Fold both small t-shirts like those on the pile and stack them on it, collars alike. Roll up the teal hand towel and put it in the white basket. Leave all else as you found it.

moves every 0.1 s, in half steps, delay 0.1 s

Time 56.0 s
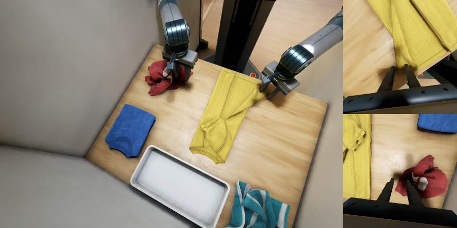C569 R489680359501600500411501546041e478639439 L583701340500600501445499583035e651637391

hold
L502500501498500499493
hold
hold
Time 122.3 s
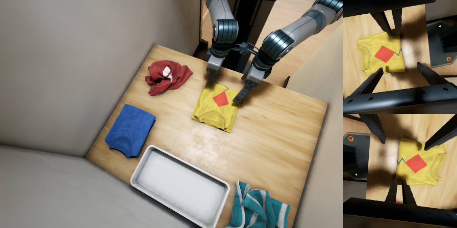C569 R523689356491599486458483411016e526640448 L552689342478597492542516589121e630642400

R499502502500500500503 L499500502500500500493
R499504502500500500511 L499504502500500500474
R499510502 L499510502
R499516502500500500508 L500516503500500500478
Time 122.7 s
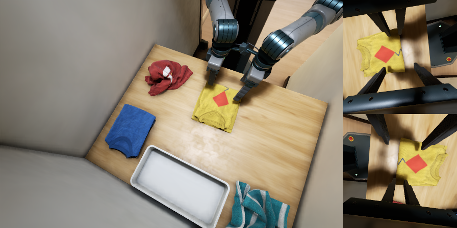C569 R523689356491599486458483411027e526640448 L552689342478597492542516589095e630642400

R500520503 L500520503
R500524503500500500508 L502524501500500500481
R500526503 L502526501
R500528500499500502503 L500526500499500502492
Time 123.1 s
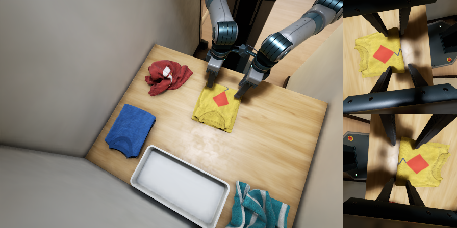C569 R523692356491599486458483411043e526640449 L552692342479597492542516589054e631642400

R499526502 L499526502
R500524500 L499524502
R500522503 L500520503
R500518503 L500518503
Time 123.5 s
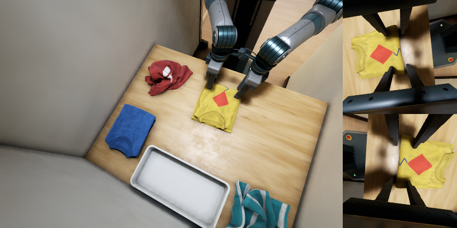C569 R523696356490598486458483411046e525640449 L552696342478597492542517589046e631642401

R500516503 L500514503
R499512502 L499512502
R499508502
hold
